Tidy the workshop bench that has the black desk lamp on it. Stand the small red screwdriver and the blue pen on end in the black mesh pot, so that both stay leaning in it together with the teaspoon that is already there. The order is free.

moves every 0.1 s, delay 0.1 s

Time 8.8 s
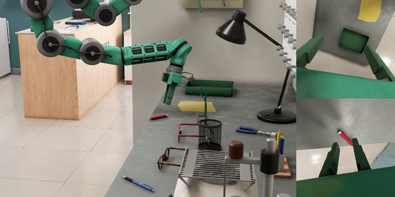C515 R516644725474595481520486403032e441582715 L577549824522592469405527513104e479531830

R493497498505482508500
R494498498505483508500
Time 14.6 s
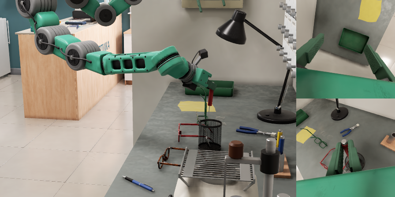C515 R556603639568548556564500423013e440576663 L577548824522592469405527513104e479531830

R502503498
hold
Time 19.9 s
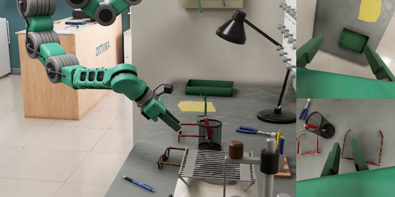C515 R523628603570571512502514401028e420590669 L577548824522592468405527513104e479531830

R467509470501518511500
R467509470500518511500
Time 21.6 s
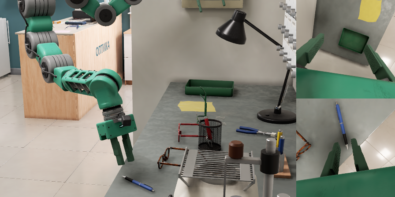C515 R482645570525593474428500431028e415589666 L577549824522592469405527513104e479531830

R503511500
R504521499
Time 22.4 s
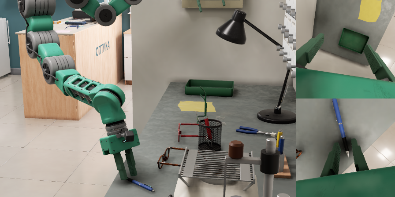C515 R484657569525593474427500431028e417590664 L577549824522592469405527513104e479531830

R501503499
hold
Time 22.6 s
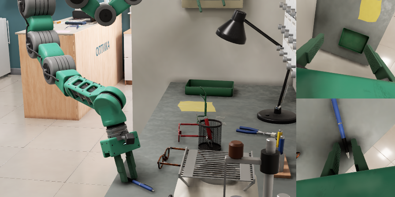C515 R485658569524594474427500432027e417590664 L577549824522592469405527513104e479531830

hold
R500501501500500500481
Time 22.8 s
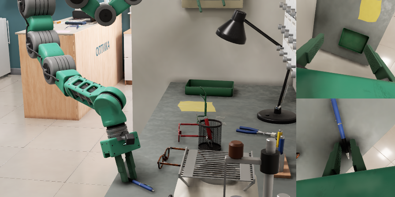C515 R485659568524593474427500432019e418590664 L577549824522592469405527513104e479531830

hold
R500500500
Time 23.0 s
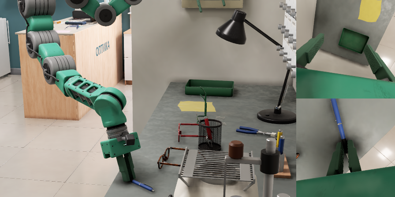C515 R485659569524594474427500432009e418590663 L577549824522592469405527513104e479531830

hold
hold
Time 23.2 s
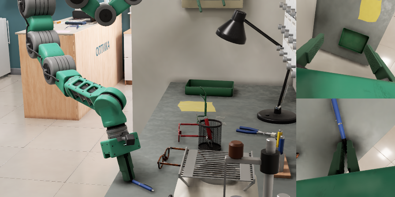C515 R485659569524594474427500432009e418590664 L577549824522592469405527513104e479531830

hold
hold
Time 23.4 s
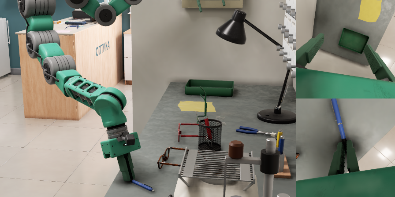C515 R485659569524593474427500432008e418590664 L577548824522592469405527513104e479531830

hold
R500494500501500501500
R499486500503500503500
R500474500507500507500
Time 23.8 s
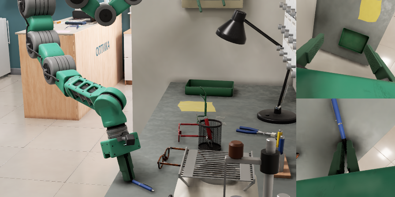C515 R485659569524594475427500432008e418590663 L577549824522592469405527513104e479531830

R500466500511500510500
R501461499513500512500
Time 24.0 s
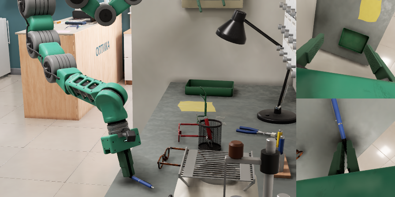C515 R484655569520595478427500432008e419587661 L577549824522592469405527513104e479531830

R501461499514499514500
R503460503513494513500
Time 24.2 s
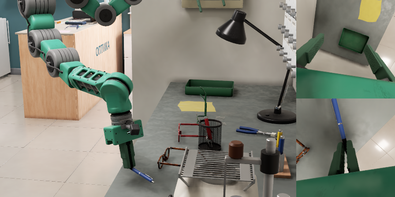C515 R485647569513598486427500432008e423580656 L577548824522592469405527513104e479531830

R506458506511488511500
R506461508508484509500
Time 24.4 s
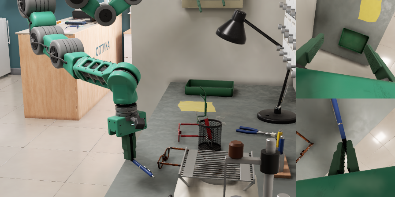C515 R485639569504600495429500430008e428570650 L577549824522592469405527513104e479531830

R506463509507483508500
R506463508506482507500
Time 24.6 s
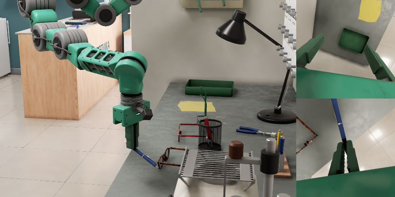C515 R486632570499600501437500423008e432563646 L577549824522592469405527513104e479531830

R506464508505481507500
R505466507504481508500
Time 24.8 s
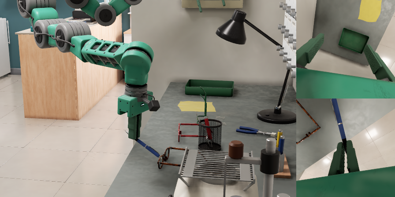C515 R488624572494600505446500416008e435556645 L577549824522592469405527513104e479531830

R505468508504481508500
R506467507503482508500
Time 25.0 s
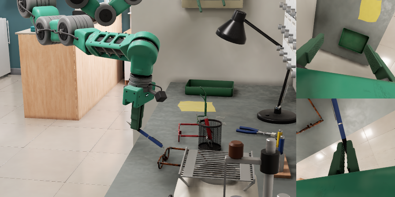C515 R489618573488599506458500409008e438550644 L577549824522592469405527513104e479531830

R507469508502482507500
R508470509502481507500
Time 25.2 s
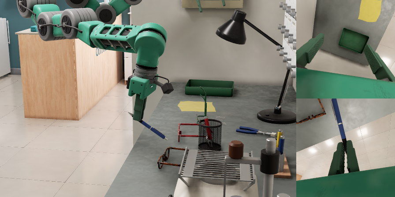C515 R490611575482598506470501405008e441545643 L577548824522592469405527513104e479531830

R509472510501481508500
R510472510501481508500
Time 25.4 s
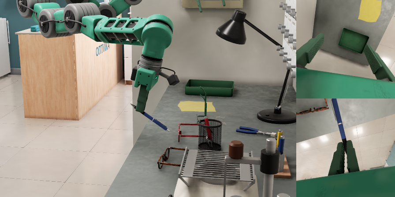C515 R491605576477597505482501402008e443541644 L577549824522592469405527513104e479531830

R512474512500481508500
R513477513500481507500
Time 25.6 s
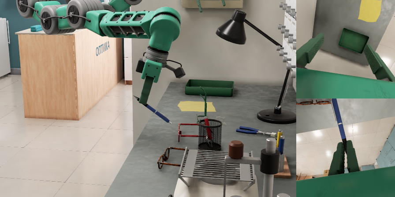C515 R493600578471596502495500400008e446537646 L577549824522592469405527513104e479531830

R515479514499481507500
R516482515498481507500
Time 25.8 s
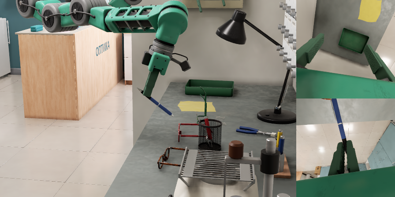C515 R496595581466594498508500400008e449535648 L577549824522592469405527513104e479531830

R518483516497481507500
R518486517497481507500
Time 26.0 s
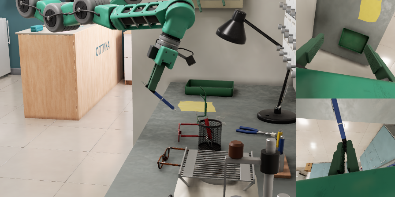C515 R499591584463592492521500402008e451535651 L577549824522592469405527513104e479531830

R519488517497481507500
R520490517496481506500
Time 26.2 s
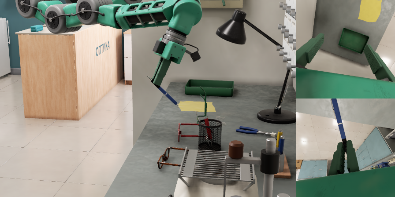C515 R503588587460590485533499406008e453536654 L577549824522592469405527513104e479531830

R521493518496481506500
R521495518495481506500
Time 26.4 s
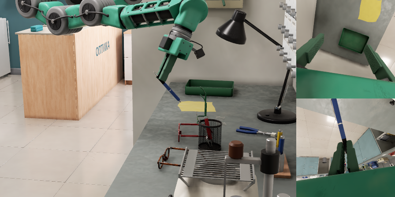C515 R507586590459588477546499411008e455538658 L577548824522592469405527513104e479531830

R522497518495481506500
R522498518494481505500
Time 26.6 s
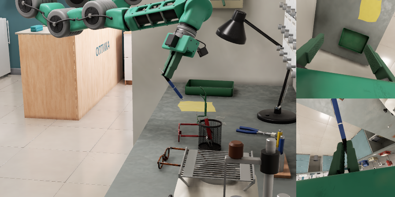C515 R511585594458586469557498418008e457541662 L577549824522592469405527513104e479531830

R523499518494481505500
R523500517494482505500
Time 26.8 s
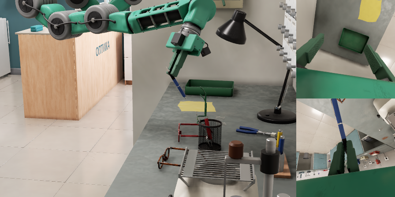C515 R515585597460583461567498426008e458546667 L577548824522592469405527513104e479531830

R524500517493482505500
R524501518493481504500
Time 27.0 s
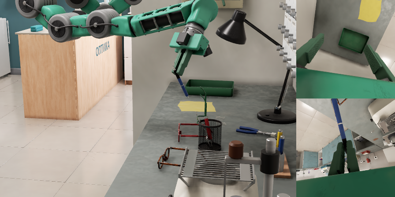C515 R520584601463580453576497435008e459550671 L577549824522592469405527513104e479531830

R524501519492481503500
R524502518492481503500
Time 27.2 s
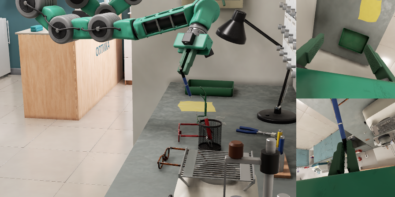C515 R524584604467576445584497445008e460554675 L577548824522592469405527513104e479531830

R525504518491481502500
R526506519491482502500
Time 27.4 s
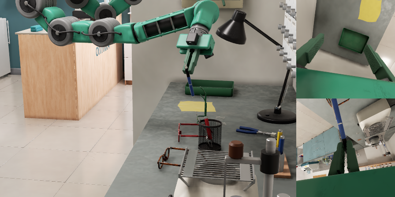C515 R529585608473573437590496457008e459559679 L577549824522592469405527513104e479531830

R526508519491482502500
R527509519490482501500
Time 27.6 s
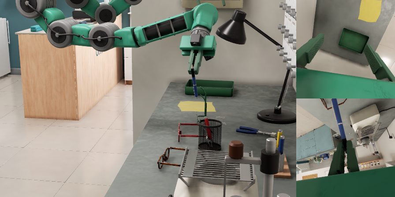C515 R534586611480568430595495469008e458564683 L577549824522592469405527513104e479531830

R526512518490482500500
R525516519490482500500
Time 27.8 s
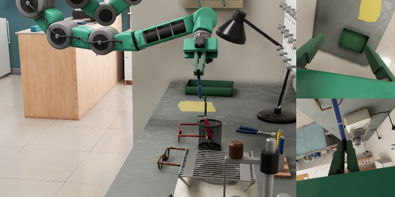C515 R539587615488563424598495481008e457568686 L577548824522592469405527513104e479531830

R525520518490482500500
R523523516489483499500
